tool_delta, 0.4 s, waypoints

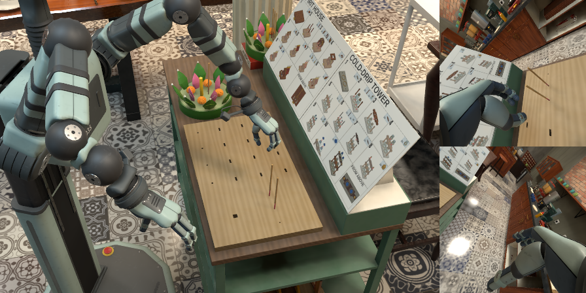R -116 776 588, 0 100 0, 97 0 -24, 81, tips 13 -10 103, 18 89 104, 3 90 105, -11 90 102. L 115 1019 1094, 0 100 0, -86 0 51, 24, tips 12 -21 104, 20 -57 105, 5 -58 105, -8 -34 55. Base. Camera 1214, -1 68 73, 100 2 0

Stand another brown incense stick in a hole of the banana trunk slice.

L535455507499500509501t500500500i500500500m500500500r500500500 B500500500
